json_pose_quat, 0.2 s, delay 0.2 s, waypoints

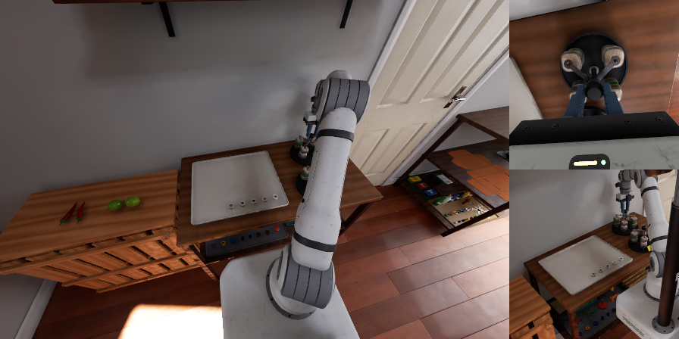R 633 -305 1002, 0 0 -100, -6 -100 0, 29. Base. Camera 1 133 1527, 65 -14 -74, -22 -98 0
{"arm": {"position": [0.633, -0.305, 1.002], "rotation": [0.001, -1.000, 0.028, 0.002], "gripper": 0.029}, "base": [0.000, 0.000, 0.000]}

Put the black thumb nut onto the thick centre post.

{"arm": {"position": [0.633, -0.304, 0.994], "rotation": [0.000, -1.000, 0.027, 0.004], "gripper": 0.000}, "base": [0.001, 0.000, 0.000]}
